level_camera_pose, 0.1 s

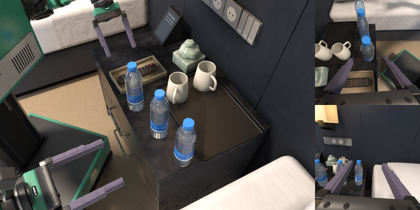R -94 461 221, 85 10 51, 51 3 -86, 80. L -118 562 677, 34 76 -55, -85 0 -52, 80. Camera 789, 0 79 62, 100 0 0
R476615305585510551551503414080 L470641419534576445415500448080

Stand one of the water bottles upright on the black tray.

L471643417535576445416500446080
